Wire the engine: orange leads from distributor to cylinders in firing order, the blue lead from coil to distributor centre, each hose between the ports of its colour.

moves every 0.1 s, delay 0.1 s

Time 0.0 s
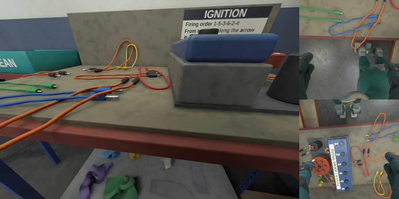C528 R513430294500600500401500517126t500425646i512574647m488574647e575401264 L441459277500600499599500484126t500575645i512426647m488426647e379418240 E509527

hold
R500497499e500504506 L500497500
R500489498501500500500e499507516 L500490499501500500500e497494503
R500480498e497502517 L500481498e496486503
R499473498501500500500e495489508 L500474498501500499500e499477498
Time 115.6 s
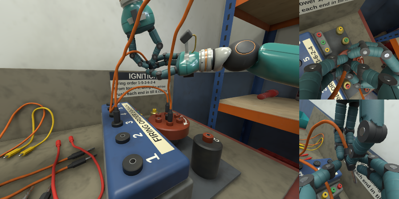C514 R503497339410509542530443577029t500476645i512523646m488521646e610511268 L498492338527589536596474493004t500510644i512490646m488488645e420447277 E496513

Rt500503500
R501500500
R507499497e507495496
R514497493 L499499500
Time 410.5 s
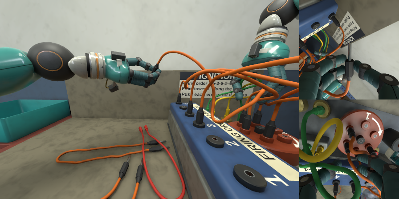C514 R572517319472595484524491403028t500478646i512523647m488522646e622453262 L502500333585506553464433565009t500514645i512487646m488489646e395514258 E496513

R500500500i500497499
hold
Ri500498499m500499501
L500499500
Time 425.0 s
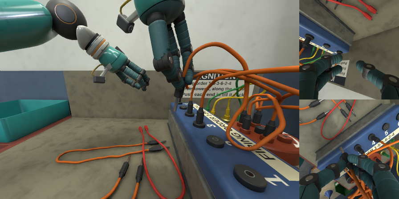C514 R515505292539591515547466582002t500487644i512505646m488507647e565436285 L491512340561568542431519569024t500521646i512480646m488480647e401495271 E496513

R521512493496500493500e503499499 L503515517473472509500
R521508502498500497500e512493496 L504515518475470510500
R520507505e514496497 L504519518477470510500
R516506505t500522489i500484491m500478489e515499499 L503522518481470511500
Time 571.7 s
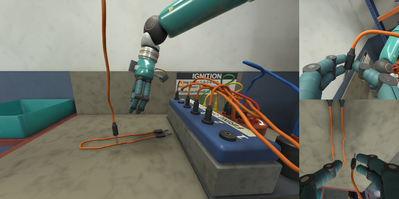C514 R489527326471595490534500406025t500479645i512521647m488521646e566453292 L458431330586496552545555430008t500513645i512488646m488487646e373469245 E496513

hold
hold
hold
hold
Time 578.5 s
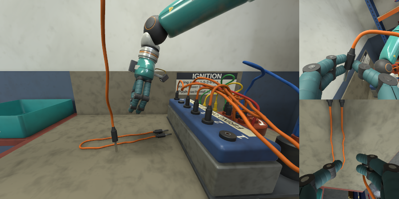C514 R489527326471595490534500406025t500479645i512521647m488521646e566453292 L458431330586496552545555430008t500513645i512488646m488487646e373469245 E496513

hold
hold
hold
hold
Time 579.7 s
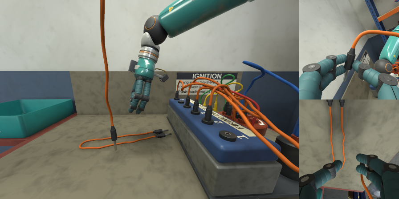C514 R489527326471595490534500406025t500479645i512521647m488521646e566453292 L458431330586496552545555430008t500513645i512488646m488487646e373469245 E496513

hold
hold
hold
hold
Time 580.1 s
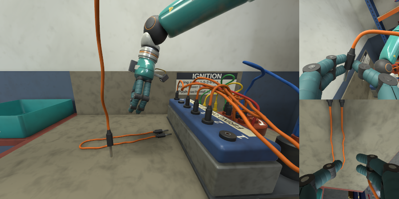C514 R489527326471595490534500406025t500479645i512521647m488521646e566453292 L458431330586496552545556430008t500513645i512488646m488487646e373469245 E496513

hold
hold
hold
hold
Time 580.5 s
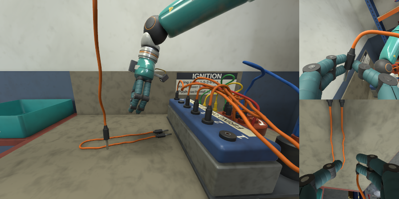C514 R489527326471595490534500406025t500479645i512521647m488521646e566453292 L458431330586496552545555430008t500513645i512488646m488487646e373469245 E496513

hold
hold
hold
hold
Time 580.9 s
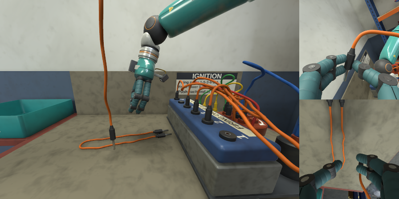C514 R489527326471595490534500406025t500479645i512521647m488521646e566453292 L458431330586496552545555430008t500513645i512488646m488487646e373469245 E496513

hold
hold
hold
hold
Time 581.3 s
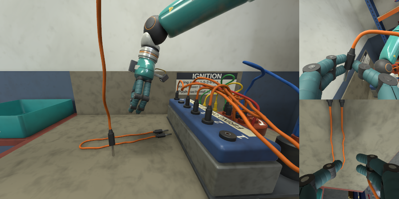C514 R489527326471595490534500406025t500479645i512521647m488521646e566453292 L458431330586496552545555430008t500513645i512488646m488487646e373469245 E496513

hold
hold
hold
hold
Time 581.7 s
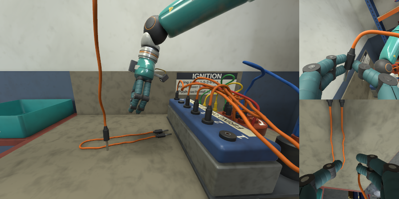C514 R489527326471595490534500406025t500479645i512521647m488521646e566453292 L458431330586496552545555430008t500513645i512488646m488487646e373469245 E496513

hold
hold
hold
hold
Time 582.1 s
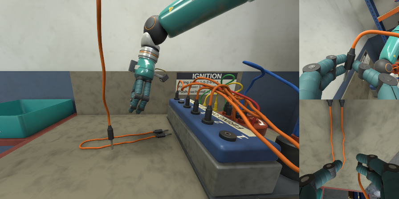C514 R489527326471595490534500406025t500479645i512521647m488521646e566453292 L458431330586496552545555430008t500513645i512488646m488487646e373469245 E496513

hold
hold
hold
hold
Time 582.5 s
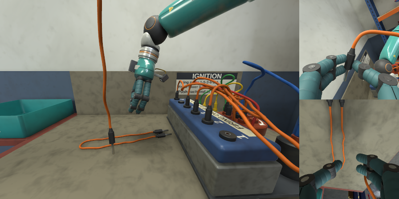C514 R489527326471595490534500406025t500479645i512521647m488521646e566453292 L458431330586496552545555430008t500513645i512488646m488487646e373469245 E496513

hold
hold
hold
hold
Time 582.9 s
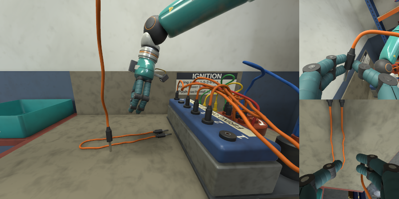C514 R489527326471595490534500406025t500479645i512521647m488521646e566453292 L458431330586496552545555430008t500513645i512488646m488487646e373469245 E496513

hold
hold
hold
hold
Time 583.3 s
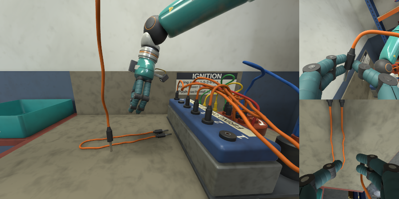C514 R489527326471595490534500406025t500479645i512521647m488521646e566453292 L458431330586496552545555430008t500513645i512488646m488487646e373469245 E496513

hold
R497503495496500499500
R493507489492500497500
R488511484489500495500 L500500500
R485512480487499494500
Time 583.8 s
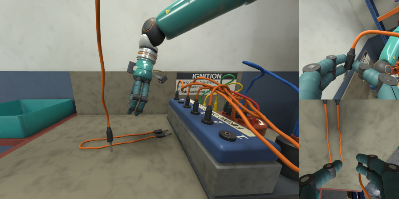C514 R487529323474595482534492406025t500479645i512521647m488521646e561456293 L458431330586496552545555430008t500513645i512488646m488487646e373469245 E496513

R488510482488499495500
R492507487492500496500
R496504494496500498500
hold
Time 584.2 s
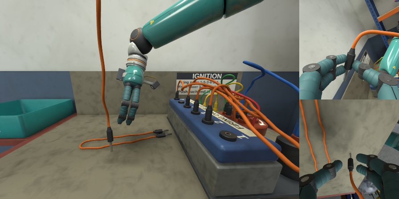C514 R483532316480593469533477409025t500479645i512521647m488521646e554460293 L458431330586496552545555430008t500513645i512488646m488487646e373469245 E496513

R500500500
hold
R499501500
R494505497501500499500
R488510494501500498500
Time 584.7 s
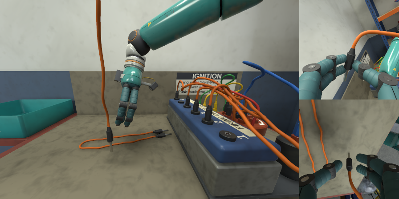C514 R482533315481593468533475409025t500479645i512521647m488521646e553461293 L458431330586496552545556430008t500513645i512488646m488487646e373469245 E496513

R485512492501500498500
R486511493
R487509493
R490507495
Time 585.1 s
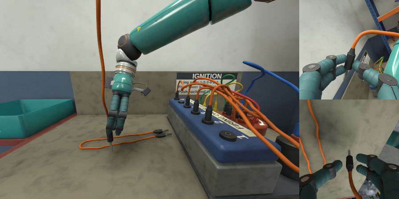C514 R475538312483594469533476409025t500479645i512521647m488521646e547463293 L458431330586496552545555430008t500513645i512488646m488487646e373469245 E496513

R494504497
hold
hold
hold
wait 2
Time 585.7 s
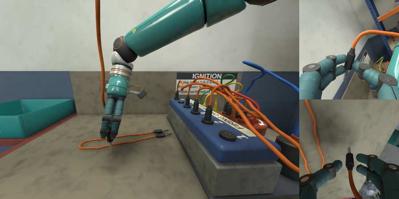C514 R474539311483594469533476409025t500479645i512521647m488521646e545464292 L458431330586496552545556430008t500513645i512488646m488487646e373469245 E496513

R500501499
hold
R501500499
hold
R500500500
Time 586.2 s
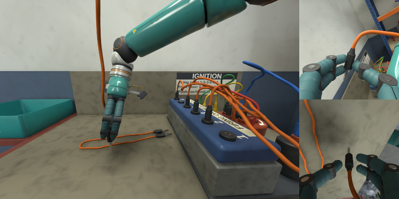C514 R474539311483594469533476409025t500479645i512521647m488521646e546464293 L458431330586496552545555430008t500513645i512488646m488487646e373469245 E496513

Rt500504500i500496500m500496500
R500499500i500495500m500495500
R500498501t500505500i500495500
Rt500505500i500495500m500495500
Rt500504500i500495500m500495500 Lt500488495
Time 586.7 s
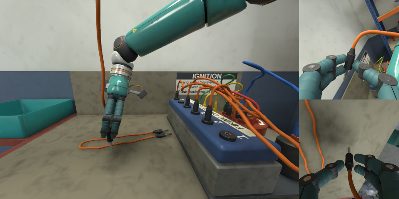C514 R474539311483594469533476409016t500483645i512517647m488516646e546464293 L458431330586496552545555430008t500513645i512488646m488487646e373469245 E496513

Rt500504500i500495500m500495500
Rt500505500i500495500m500495500
Ri500495500m500495500
Rt500499500i500497500m500499500
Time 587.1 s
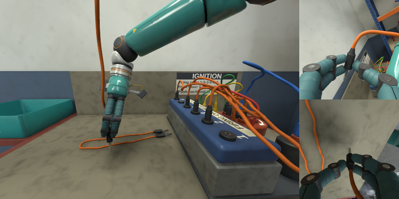C514 R474539311483594469533476409007t500487646i512512647m488512647e546464293 L458431330586496552545555430008t500513645i512488646m488487646e373469245 E496513

Rt500509496i500493497m500493497
Rt500518490i500486493m500486493
Rt500526485i500482490m500481490
Rt500524487i500481491m500481491
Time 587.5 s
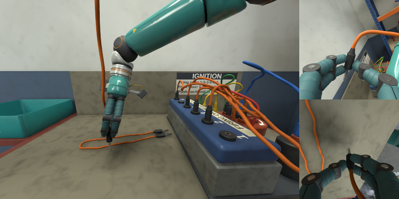C514 R474539311483594469533476409004t500489645i512510646m488510646e546464292 L458431330586496552545555430008t500513645i512488646m488487646e373469245 E496513

hold
hold
R501492501502500500500
R503482502504500501500
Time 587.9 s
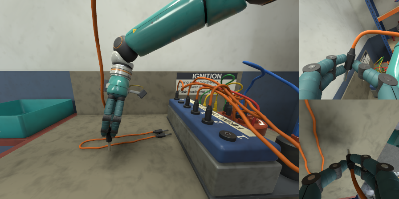C514 R474538311483594470533477408003t500490644i512510646m488510646e546463292 L458431330586496552545555430008t500513645i512488646m488487646e373469245 E496513

R506469504506500501500
R508458505507500502500
R511447507509499502500
R514442510510500502500
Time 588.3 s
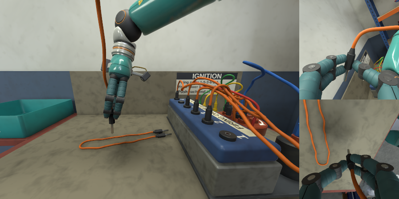C514 R476524313480596478533486407003t500490644i512510646m488510646e551454292 L458431330586496552545556430008t500513645i512488646m488487646e373469245 E496513

R517441513509500501500
R522443517507500499500e515468487
R526447522506501497500
R530450525505502496500
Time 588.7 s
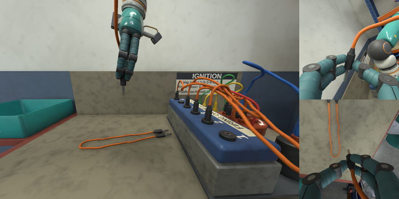C514 R485499320480598491533498406002t500491644i512510646m488509646e559439287 L458431330586496552545555430008t500513645i512488646m488487646e373469245 E496513

R534454527503502495500
R538458527502502494500
R544465525502503494500
R550469523502504494500
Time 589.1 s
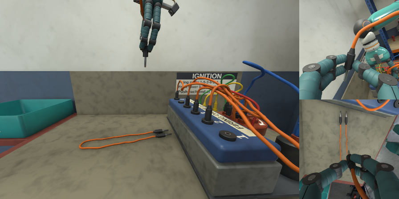C514 R500479331487599496530500405001t500491644i512510647m488508646e562432283 L458431330586496552545555430008t500513645i512488646m488487646e373469245 E496513

R555475520501505495500
R557480517501506496500 L501501500
R560487513501507496500 L506505500500501500500
R562490510501507496500 L513509501499501499500
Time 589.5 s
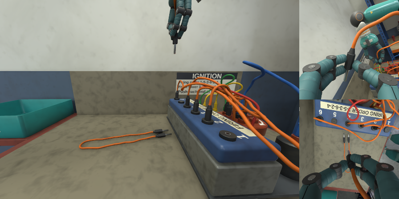C514 R524469339493600499522500403001t500491644i512510647m488508646e568429281 L458432330586496552545555430008t500513645i512488646m488487646e373469245 E496513

R563493507500508496500e529496490 L522516501498502499500
R563496505500509496500 L529522501497503499500
R563499501501510497500 L534528502497503498500
R563500497501511498500 L535529502497502498500
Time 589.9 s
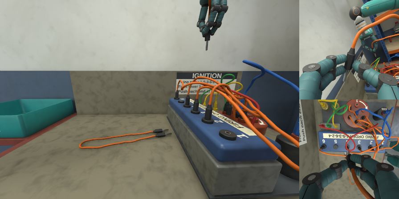C514 R552467342499600500510500401001t500491644i512510647m488508646e581428278 L469439331587496549543552427008t500513645i512488646m488487646e375471249 E496513

R563504491500512499500 L533534501497502499500e509509513
R561509486500514499500 L530536500498502499500e509512511
R558514480500515499500 L526539500498502499500e509518510
R552519477500515500500 L523540499e508521509
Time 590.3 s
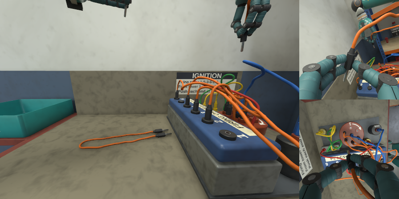C514 R579469337500600501490501400001t500491644i512510647m488508646e599429270 L482454332589496546542549424008t500513645i512488646m488487646e379477254 E496513

R537528475500513500500 L519544500e507524507
R520530476500510500500 L517543499500500499500e507525505
R509523481500507500500 L515539499
R503516487499504500500 L513537499
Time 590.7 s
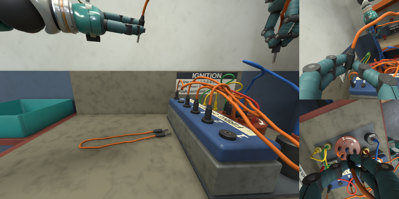C514 R592480327500600501473501404001t500491644i512510647m488508646e615433258 L491473332589496546542548423008t500513645i512488646m488487646e382486257 E496513

R501508494499502500500 L510527500
L506518500
R500500500 L503508500
hold
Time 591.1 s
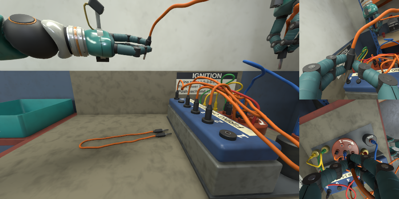C514 R593484325500600500470500405001t500491644i512510647m488508646e619435255 L495483331589496546542548423008t500513645i512488646m488487646e385495258 E496513

L500500500
hold
hold
R495505503498500505500
R490512505497500510500
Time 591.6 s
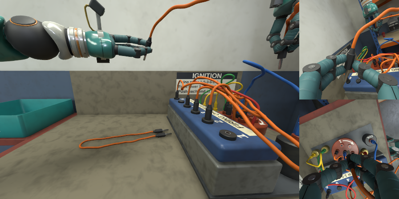C514 R593484325500600500470500404001t500491644i512510647m488508646e618435255 L495484332589496546542548423008t500513645i512488646m488487646e386495259 E496513

R489526506496499512500
R490538506496499511500e501511508
R493545504498500507500
R497546501499500503500
